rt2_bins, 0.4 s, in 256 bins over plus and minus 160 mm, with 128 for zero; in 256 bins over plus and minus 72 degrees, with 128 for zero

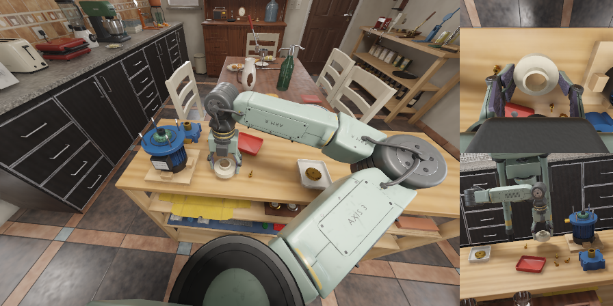R 571 54 62, -1 0 -100, 1 100 0, 76. Base. Head 5 47. Camera 236 7 489, 68 6 -73, 9 -100 0

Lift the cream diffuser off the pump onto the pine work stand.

0 128 125 100 128 128 128 113 128 128 128 128 128
